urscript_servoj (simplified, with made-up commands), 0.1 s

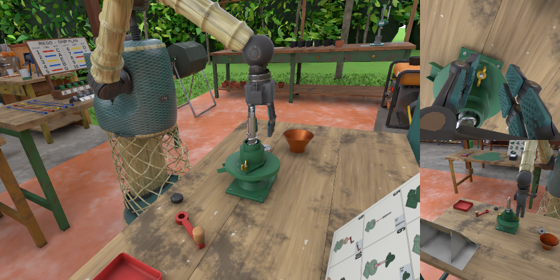R joints 139 3 15 86 -15 -51 90, 846 -112 161, 5 3 -100, 95 32 6, 40. Torso joints 503. Base. Camera 1207 -729 453, -63 66 -41, 74 66 -8
servoj([2.4243, 0.0557, 0.2681, 1.5085, -0.2543, -0.8978, 1.5637])
rq_move(163)
set_torso([0.503])
set_base([0.000, 0.000, 0.0000])

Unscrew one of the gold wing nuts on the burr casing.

servoj([2.4157, 0.0357, 0.2326, 1.4827, -0.2238, -0.9569, 1.6327])
set_base([0.000, 0.000, 0.0001])
